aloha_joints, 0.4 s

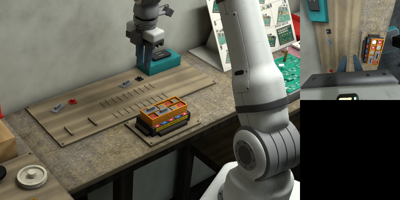R joints 30 28 99 0 53 73, 525 -271 145, 0 0 -100, -97 23 0, 20. Torso joints 463. Camera -92 792 848, 40 -72 -56, -86 -51 5
[0.527, 0.487, 1.732, 0.000, 0.922, 1.275, 0.18, 0.463]

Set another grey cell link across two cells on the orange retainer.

[0.529, 0.770, 1.424, -0.004, 0.945, 1.182, 0.18, 0.463]
